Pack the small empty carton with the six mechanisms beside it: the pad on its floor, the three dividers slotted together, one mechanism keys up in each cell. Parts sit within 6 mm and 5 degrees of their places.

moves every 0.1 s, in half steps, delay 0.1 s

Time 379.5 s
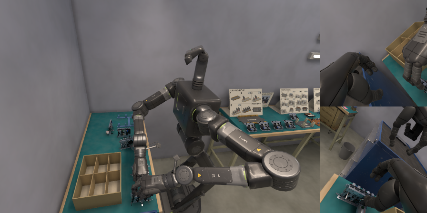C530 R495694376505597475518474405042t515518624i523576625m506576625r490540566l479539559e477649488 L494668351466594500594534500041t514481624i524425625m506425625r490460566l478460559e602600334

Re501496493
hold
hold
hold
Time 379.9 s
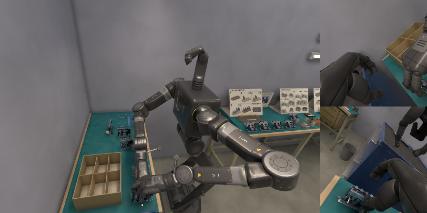C530 R495696376505596474518474405042t515518624i523576625m506576625r490540566l479539559e477649488 L493668351466594500594534500041t514481624i524425625m506425625r490460566l478460559e602600334

hold
hold
R499498504 L498500503
R498498506 L496500505
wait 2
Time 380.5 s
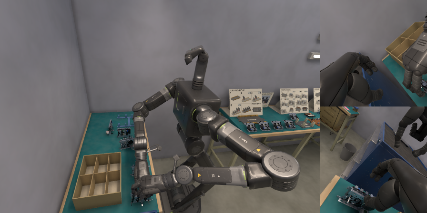C530 R495695376504596474518474405042t515518624i523576625m506576625r490540566l479539559e477649488 L493668352466594500594534500041t514481624i524425625m506425625r490460566l478460559e602601334

hold
R505510504501498498500t500503500i500498500m500497500
R509522505t500505500i500496500m500495500
R512534504m500495500
R509540505500498500500t500504500i500496500m500495500
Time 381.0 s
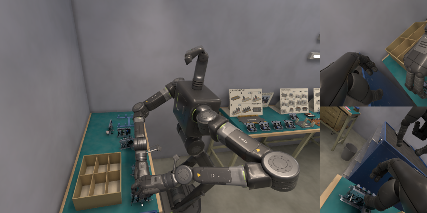C530 R496698376505597475519474405036t515522624i523573625m506572625r490540566l479539559e478651488 L493668352466594500594534500041t514481624i524425625m506425625r490460566l478460559e602601334

R505540504t500503500i500497500m500495500
R500530503t500503500i500497500m500495500
R500516503t500504500i500497500m500495500
Ri500497500m500495500
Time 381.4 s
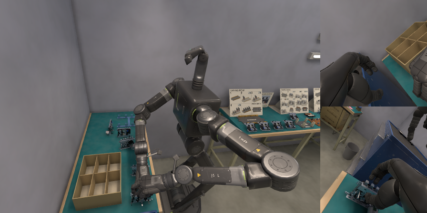C530 R497706377506597475520474405027t515525624i523569625m506566625r490540566l479539559e480653488 L493668352466594500594534500041t514481624i524425625m506425625r490460566l478460559e602601334

R499498502t500504500i500497500m500495500
Rt500504500i500497500m500495500
Rt499504500i500497500m500495500
Rt499504500i500497501m500495500
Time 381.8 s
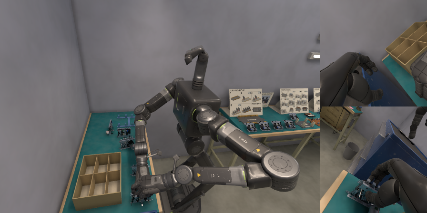C530 R497706377506597475520474405018t516530624i523565625m506560626r490540566l479539559e480653488 L493668352466594500594534500041t514481624i524425625m506425625r490460566l478460559e602601334

Rt500504500i500497501m500500499
Rt500499500i500496500m500501499
Rt500499500i500494500
Ri500494500
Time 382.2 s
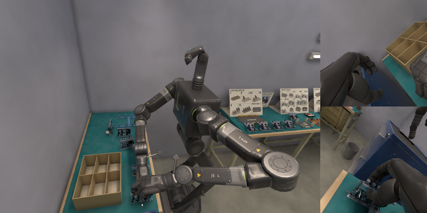C530 R497706377506597475520474405014t515531625i523561626m506560625r490540566l479539559e480653488 L493668352466594500594534500041t514481624i524425625m506425625r490460566l478460559e602601334

Ri500494500
Rt500506498i500497498m500498499
Rt501515496i499493497m499494498r500501498l500500498
Rt502523492i498490495m499490496r500500497l501500497
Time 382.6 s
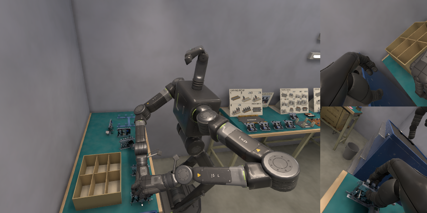C530 R497706377506597475520474405012t515532624i524558626m506559625r490540566l479539559e480653488 L493668352466594500594534500041t514481624i524425625m506425625r490460566l478460559e602601334

Rt503524491i497488495m499490495r500500497
Ri497487495m500490495r500500497l501501497
Rr500500497
R499486502r500500497l500500498
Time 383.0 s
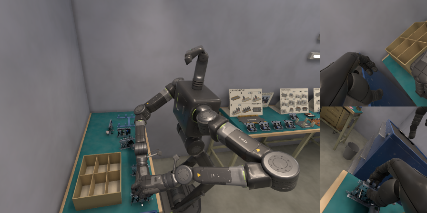C530 R497706377506597475520474405009t515534624i523558625m507558624r490540561l479540555e480653488 L493668352466594500594534500041t514481624i524425625m506425625r490460566l478460559e602601334

R500464503r500500497l500500498
R502436501500506500500
R502410501502514501500m499490495r500501497l500501498
R498394503502524501500
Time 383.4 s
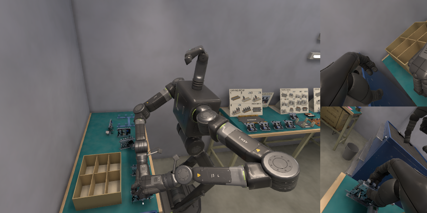C530 R497698377505597475517475405009t515534624i524558625m507558624r490540559l479540553e478650489 L493668352466594500594534500041t514481624i524425625m506425625r490460566l478460559e602601334

R491386505500532503500e478460495
R478392508500536503500r499501499l500501499e471444495
R462402513500538503500e466426498
R443424521502538501500e469434506
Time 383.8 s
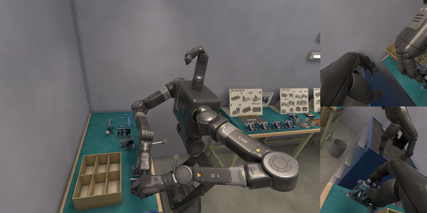C530 R494676378498597475497475403009t515534624i524558625m507558624r490541557l478541552e472640489 L493668352466594500594534500041t514481624i524425625m506425625r490460566l478460559e602601334

R426444526500538500500r500502499e472436513
R415464530502540501500e478456518
R412480530502540501500e486476517
R412492530502540501500e493494515
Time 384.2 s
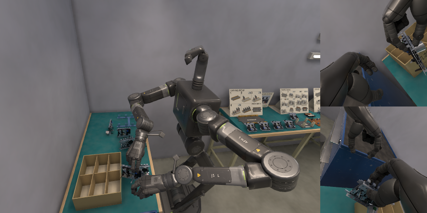C530 R477666383490597478468476409009t515534624i524558625m507558624r490543556l478542551e467631493 L493668352466594500594534500041t514481624i524425625m506425625r490460566l478460559e602601334

R412496530500540503500e496500515
R415496530500538503500e497500510
R415498530500538503500e498498506
R415498530502538501500
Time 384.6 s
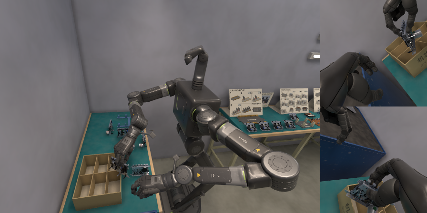C530 R462666388485597481447475419009t515534624i524558625m507558624r490543556l478542551e466631496 L493668352466594500594534500041t514481624i524425625m506425625r490460566l478460559e602601334

R412496530503540502500
R412498530502540504500
R412498530500540503500
R410498531500538503500
